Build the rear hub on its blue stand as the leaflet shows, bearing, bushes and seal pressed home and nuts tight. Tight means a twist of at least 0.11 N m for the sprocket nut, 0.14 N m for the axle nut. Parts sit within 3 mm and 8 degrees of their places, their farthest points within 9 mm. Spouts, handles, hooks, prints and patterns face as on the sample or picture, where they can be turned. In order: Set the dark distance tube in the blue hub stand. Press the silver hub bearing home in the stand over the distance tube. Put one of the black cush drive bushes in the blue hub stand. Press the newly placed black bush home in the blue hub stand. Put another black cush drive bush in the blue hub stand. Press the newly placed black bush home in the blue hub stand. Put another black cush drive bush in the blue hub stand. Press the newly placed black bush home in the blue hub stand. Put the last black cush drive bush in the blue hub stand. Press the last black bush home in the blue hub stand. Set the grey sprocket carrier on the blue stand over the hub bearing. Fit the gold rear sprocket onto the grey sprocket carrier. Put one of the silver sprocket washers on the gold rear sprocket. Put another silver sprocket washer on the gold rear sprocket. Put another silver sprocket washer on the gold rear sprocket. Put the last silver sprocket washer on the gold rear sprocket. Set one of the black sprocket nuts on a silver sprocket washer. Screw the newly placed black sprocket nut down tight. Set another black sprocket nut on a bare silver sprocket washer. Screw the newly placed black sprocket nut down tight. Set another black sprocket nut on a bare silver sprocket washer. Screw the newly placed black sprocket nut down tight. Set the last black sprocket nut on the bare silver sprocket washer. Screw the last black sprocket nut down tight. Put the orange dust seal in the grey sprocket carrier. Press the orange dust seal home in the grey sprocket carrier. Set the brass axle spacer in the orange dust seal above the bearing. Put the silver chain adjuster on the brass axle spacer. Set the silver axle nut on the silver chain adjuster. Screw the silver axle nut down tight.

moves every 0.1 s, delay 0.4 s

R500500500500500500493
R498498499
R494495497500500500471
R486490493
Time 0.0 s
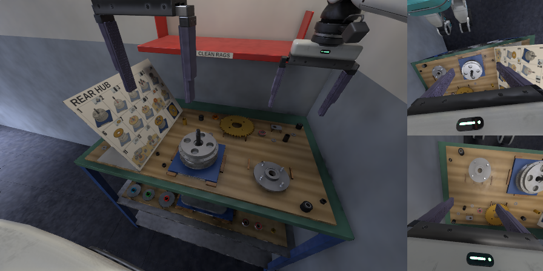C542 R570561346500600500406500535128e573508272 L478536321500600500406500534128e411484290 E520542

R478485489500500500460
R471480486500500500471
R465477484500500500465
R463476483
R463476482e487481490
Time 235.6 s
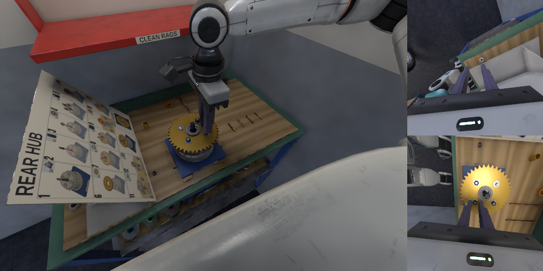C552 R502586324500600500459500591021e577509320 L394572267510599501485500599036e370525196 E476552

R483502492500464500500e482503504
R483504492500464500500
R483505492500464500500
R484505492500464500500
R484507492500464500500
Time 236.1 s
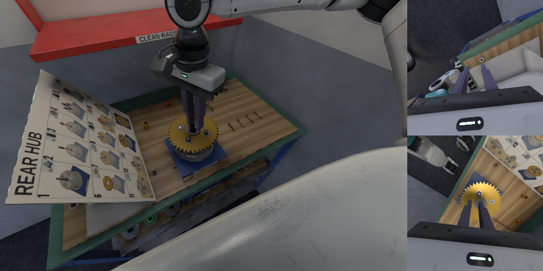C552 R493580320500600500412500548021e567507322 L394572267510599501485500599036e371525196 E476552

R484508493500464500500
R485508493500464501500e485506502
R485509493500464501500e485505501
R485509492500464500500
R484509492500464500500
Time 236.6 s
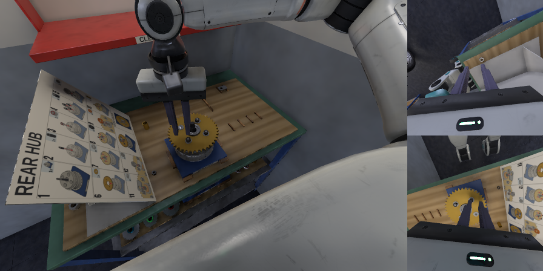C552 R485582316500600500401500487021e559511323 L394572267510599501485500599036e370525196 E476552

R484508493500464500500
R485508493500464500500
R485509492500464501500e484507499
R484509492500465501500e484505498
R484509493501465500500
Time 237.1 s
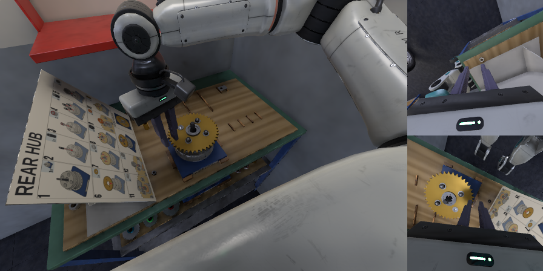C552 R475588311500600500438500421021e548516324 L394572267510599501485500599036e371525196 E476552

R484509493501464500500
R485510492500464500500
R486513493500465501500
R487517494500470501500e489509498
R490519495500477500500
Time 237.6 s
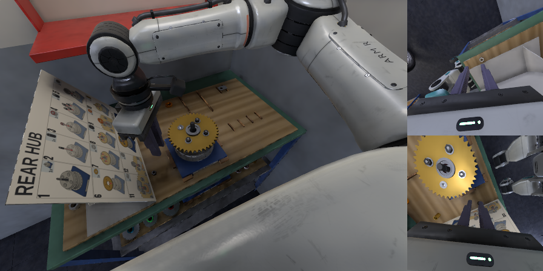C552 R467592308500600500495500400021e540519324 L394572267510599501485500599036e370525196 E476552

R494517497500486500500
R497515499500494500500
R499512500
R500511500
R500511500
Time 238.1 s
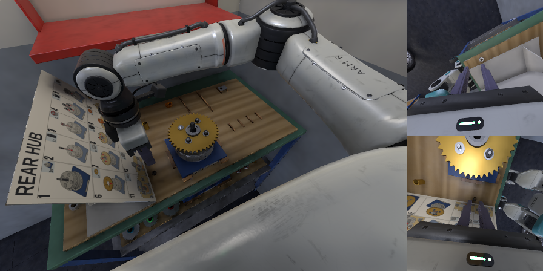C552 R460600304500600500553500415021e532526322 L394572267510599501485500599036e370525196 E476552

R500511500
R500511500
R500511500
R500511500
R500511500
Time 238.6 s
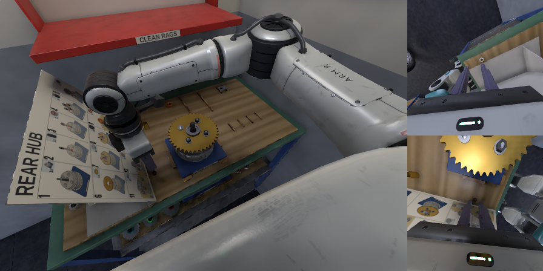C552 R459607304500600500557500418021e531530322 L394572267510599501485500599036e370525196 E476552

R500511500
R500511500
R500511500
R500511500
R500510500
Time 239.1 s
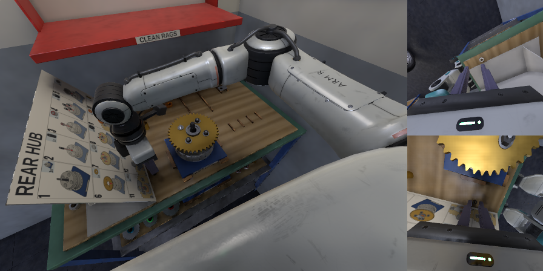C552 R459614304500600500557500418021e531534322 L394572267510599501485500599036e370525196 E476552

R500508500
hold
R500501500
hold
hold
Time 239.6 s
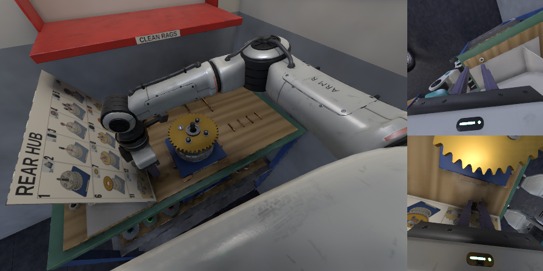C552 R459620304500600500557500418021e530537322 L394572267510599501485500599036e370525196 E476552

hold
R500500500500500500479
hold
hold
hold
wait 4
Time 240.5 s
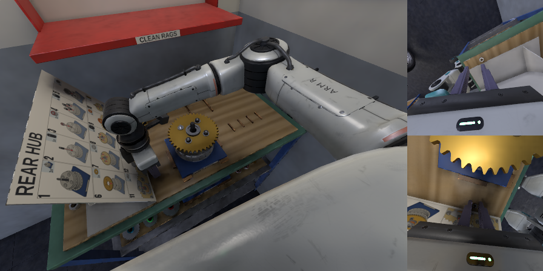C552 R459621304500600500557500418013e530537322 L394572267510599501485500599036e370525196 E476552

R500493500e502492501
R500485501500499500500
R501474502500495500500
R503466503500490500500
R506465507500481500500
R508469511500472500500
R510473512500467500500e513487503
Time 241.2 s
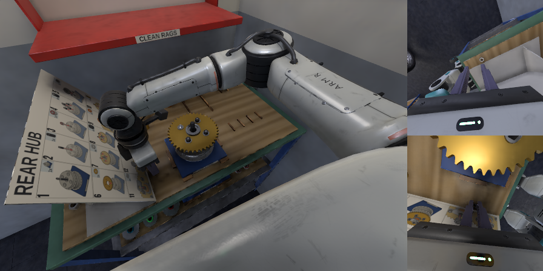C552 R460614304500600500560500420013e531533322 L394572267510599501485500599036e371525196 E476552

R510476512500466499500e512486502
R509477512500466499500
R509478513500465500500
R509478513500465500500
R510479514500466500500
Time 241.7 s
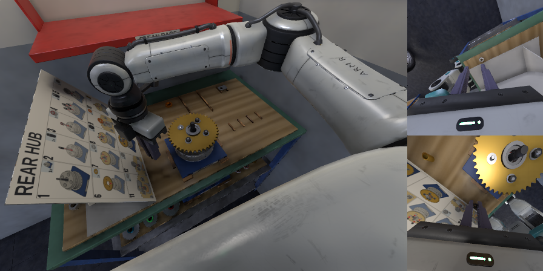C552 R464597310500600500592500460013e538525324 L394572267510599501485500599036e370525196 E476552

R511482515500466500500
R513486516500465500500e513496502
R514490517500465500500e514497502
R514493519501466500500e515500502
R515498521501466500500e515503502
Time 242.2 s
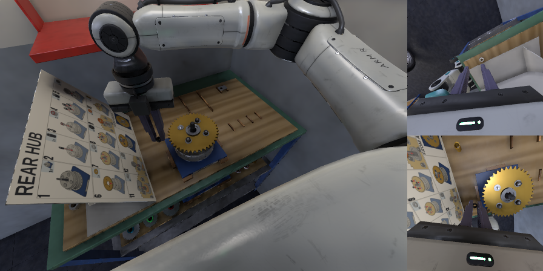C552 R470585317500600500597500526013e545522325 L394572267510599501485500599036e371525196 E476552

R516501521500467499500e515505502
R514508518500471499500e513508502
R511515514500478500500e511509502
R506514508500488500500e507507501
R502510503500496500500
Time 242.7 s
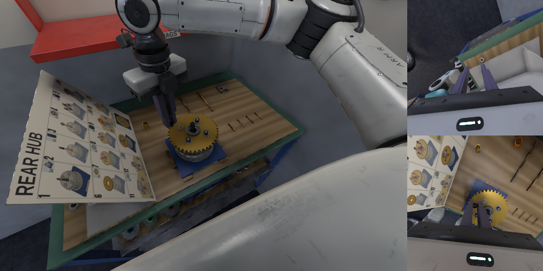C552 R478583328500600500561500579013e553523326 L394572267510599501485500599036e370525196 E476552

R500506500501499500500
hold
R500500500500500500500
hold
hold
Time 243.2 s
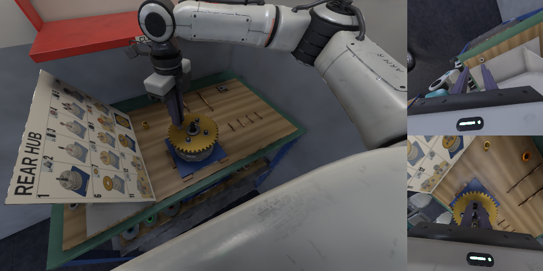C552 R481588332500600500543500591013e556526327 L394572267510599501485500599036e371525196 E476552

R500502500
R500505500
R500507500
R500506500
R500504500
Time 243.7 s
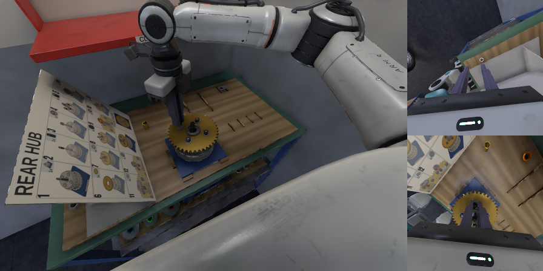C552 R481589332500600500542500591013e556526327 L394572267510599501485500599036e371525196 E476552

hold
hold
R500501500500517500500
R501501501500535500500
R501501501500546500500e501498500
R501501501500552500500
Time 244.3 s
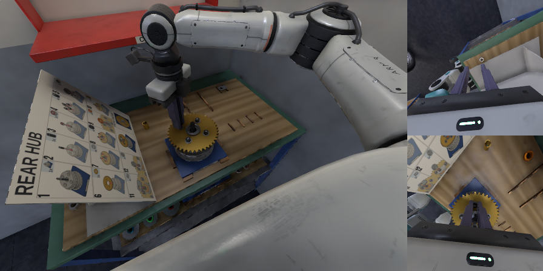C552 R481591332500600500542500591013e556527327 L394572267510599501485500599036e370525196 E476552

R502501501500554500500e502497500
R502501501500554500500
R502501500500554500500e504495499
R502501500500554500500
R502501499500554500500
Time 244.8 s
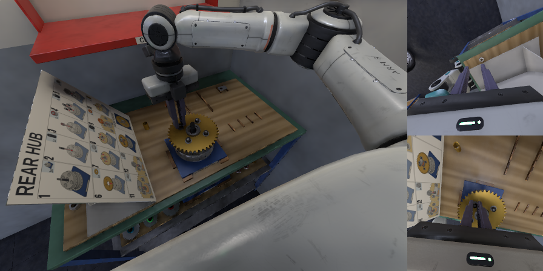C552 R482592332500600500593500536013e556527327 L394572267510599501485500599036e370525196 E476552

R502501499500554500500e501497500
R501501499500554500500
R501501499500554500500
R501501498500554500500e501494499
R500501498500554500500
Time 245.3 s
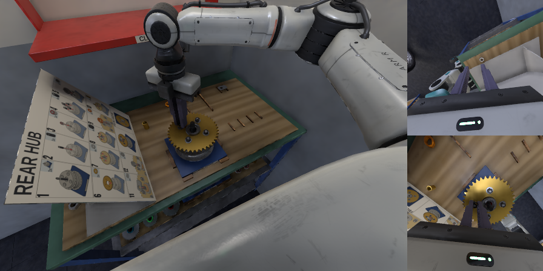C552 R483591332500600500584500446013e558525327 L394572267510599501485500599036e371525196 E476552

R500501498500554500500
R500501498500555500500
R499501498500555500500e499494499
R499501499500554500500
R498501499500554500500
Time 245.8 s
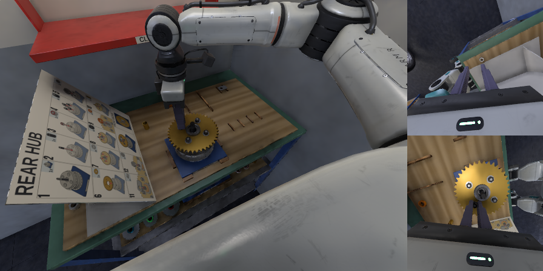C552 R483591331500600500486500401013e558523326 L394572267510599501485500599036e371525196 E476552

R498501499500554500500e498495499
R498501500500554500500
R498501500500554500500
R498501500500554500500e498495499
R498501501500554500500
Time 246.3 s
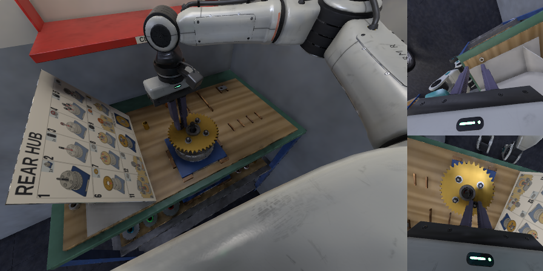C552 R482591330500600500407500463013e557520326 L394572267510599501485500599036e370525196 E476552

R498501501500554500500e498495499
R499501501500553500500
R499501501500549500500e499493498
R499501501500541500513
R500501501500524500500
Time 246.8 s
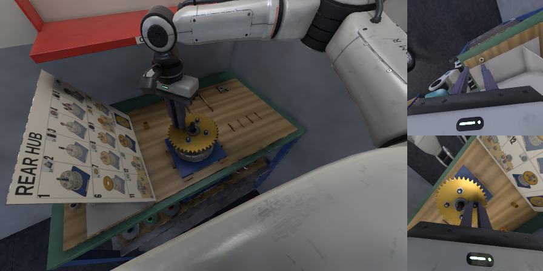C552 R481592330500600500415500553013e556518326 L394572267510599501485500599036e371525196 E476552

hold
R500501500
hold
hold
R500500500500497500500
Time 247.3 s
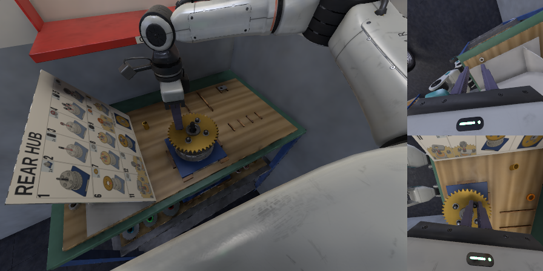C552 R481591331500600500479500598017e555515325 L394572267510599501485500599036e370525196 E476552

R500500500500482500500
R500500500500465500500
R500500500500454500500e502504501
R501500500500448500500
R501500500500446500500
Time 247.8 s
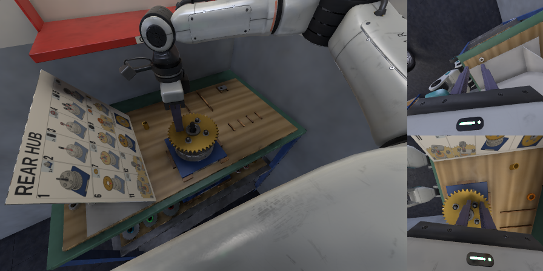C552 R481592331500600500473500596026e555515325 L394572267510599501485500599036e371525196 E476552

R500500500500446500500e501504501
R500499501500446500500
R500500500500446500500
R501501500500446500500e500505501
R500500500500446500500
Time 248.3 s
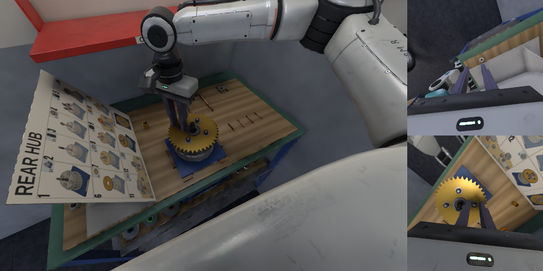C552 R481592331500600500403500526026e556519326 L394572267510599501485500599036e370525196 E476552

R500499500500446500500
R500500501500446500500e501501500
R501500501500446500500
R501500500501446500500
R501500500501446500500
